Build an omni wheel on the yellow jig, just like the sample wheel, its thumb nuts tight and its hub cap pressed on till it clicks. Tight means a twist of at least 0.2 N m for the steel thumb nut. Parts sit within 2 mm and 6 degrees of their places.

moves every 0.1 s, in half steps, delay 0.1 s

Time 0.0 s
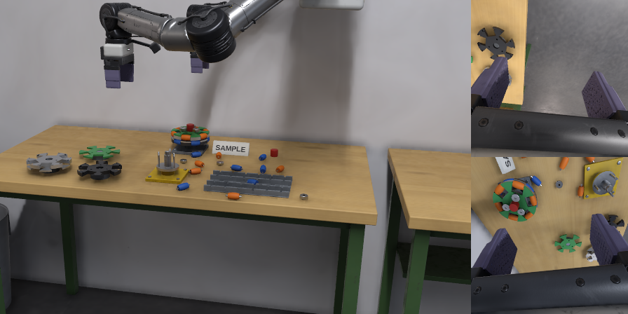C517 R473574733500600500482500402094e518524801 L421570637500600500481500402094e485530587

hold
R500504500 L500504500
R500512500e500514500 L500512500e500514500
R500526500e500528500 L500526500e500528500
R502538499e500538500 L500538500e500538500
R500546500e502542499 L500546500e500542500
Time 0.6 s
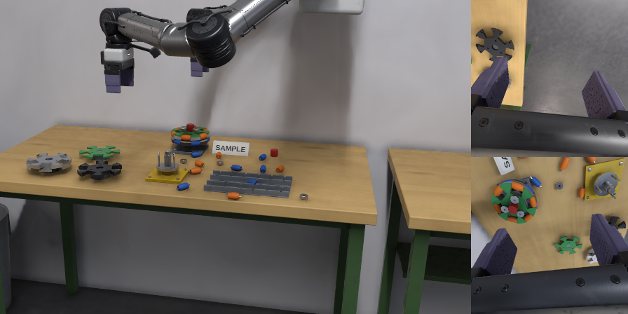C517 R473579733500600500482500402094e519527801 L421574637500600500481500402094e485533587

R500552500e502546499 L500552500e501546502
R500548500e502544499 L500548500e501544502
R500542500e500540500 L500542500e500540500
R500540500e500540500 L500540500e500540500
R500540500e500540500 L500540500e500540500
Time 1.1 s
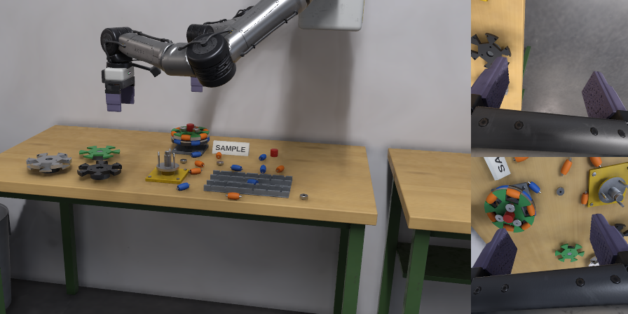C517 R473592733500600500482500402094e519539801 L421587637500600500481500402094e485544587

R500538500e500540500 L500538500e500540500
R500536500e500538500 L500536500e500540500
R500536500e500538500 L500538500e500538500
R500538500e500538500 L500538500e499538498
R500542500e500540500 L500540500e500540500
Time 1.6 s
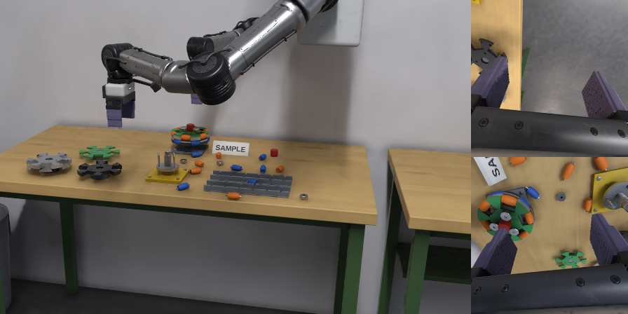C517 R473602733500600500482500402094e519549801 L421598637500600500481500402094e485555587

R500538500e500540500 L500538500e500540500
R500538500e500540500 L500538500e500540500
R500534500e498538501 L500534500e499538498
R500524500e497532502 L500526500e498532497
R498510501 Le499518498
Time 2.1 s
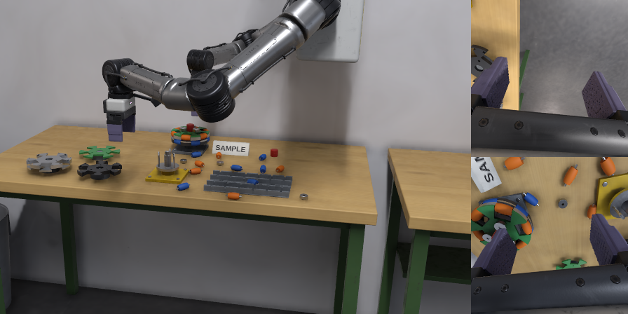C517 R473612733500600500482500402094e519560801 L421608637500600500481500402094e485566587

hold
hold
R502504499
hold
hold
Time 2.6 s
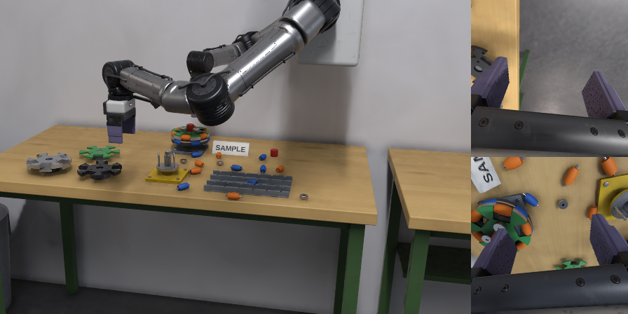C517 R473613733500600500481500402094e518562801 L421608637500600500481500402094e485568587

B500500504
B499500514
B498500526
B496500537
B495500547
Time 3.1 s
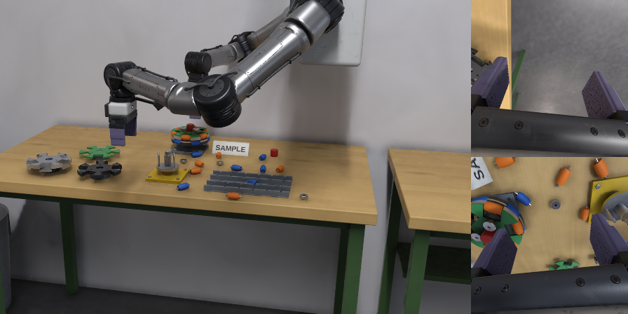C517 R471613728500600500487500401094e514562799 L424608629500600500487500401094e489568583

B495500556
B495501563
B494501569
B493501574
B493502576
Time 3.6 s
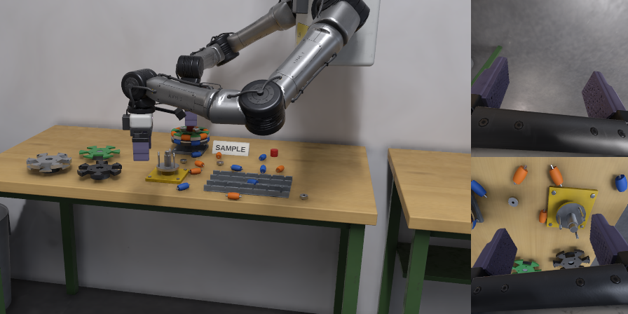C517 R466613702500600500510500401094e493562783 L444608595500600500510500401094e516568567

B493503577
B494503576
B494502574
B494503569
B495504563
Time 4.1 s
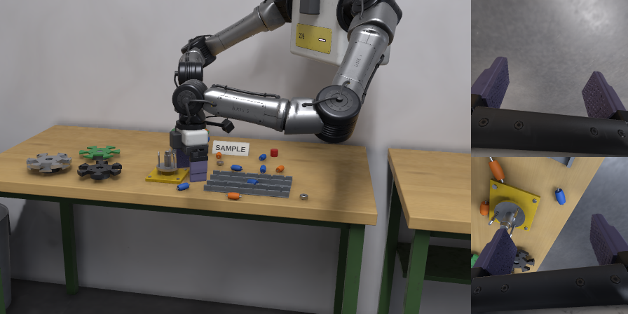C517 R469613669500600500538500408094e471562754 L478608560500600500538500408094e555568553

B496503555
B497502546
B498502536
B498501526
B499501514
